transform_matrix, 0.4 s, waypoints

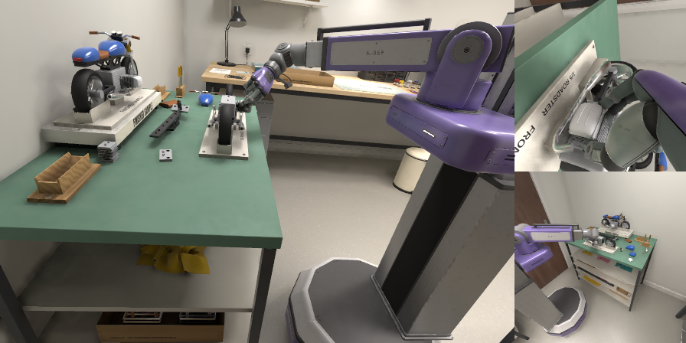R 558 -252 962, 69 -4 -72, 4 100 -2, 29, tips 14 25 122, 23 69 123, 6 69 122, -8 28 64, -17 31 56. Base. Camera 603 656 1201, -11 -87 -48, -99 7 11
matrix: -0.718 0.043 0.695 0.558 0.017 0.999 -0.043 -0.252 -0.696 -0.019 -0.718 0.962; gripper: 0.029; thumb: 0.014 0.025 0.122; index: 0.023 0.069 0.123; middle: 0.006 0.069 0.122; ring: -0.008 0.028 0.064; little: -0.017 0.031 0.056
base: 0.000 0.000 0.000

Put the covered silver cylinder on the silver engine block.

matrix: -0.719 0.039 0.694 0.558 0.015 0.999 -0.040 -0.253 -0.695 -0.018 -0.719 0.949; gripper: 0.014; thumb: 0.017 0.052 0.113; index: 0.022 0.056 0.120; middle: 0.005 0.058 0.118; ring: -0.008 0.029 0.064; little: -0.017 0.031 0.057
